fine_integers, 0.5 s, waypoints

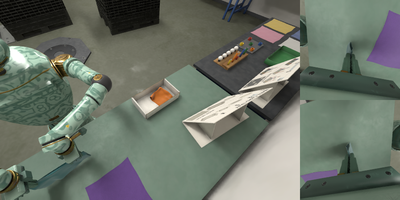R 542 -123 127, -1 0 -100, -100 0 1, 3. L 544 78 128, 0 0 -100, 100 1 0, 3. Base. Camera 873 252 818, -45 35 -82, 61 79 0
54167,-12322,12735,22098,-22191,-70,338,54363,7794,12819,-22089,-22285,49,326,0,0,0

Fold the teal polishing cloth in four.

57667,-12344,12380,22160,-22246,-33,236,57991,7825,12404,-22104,-22320,-10,54,-1,-8,-1
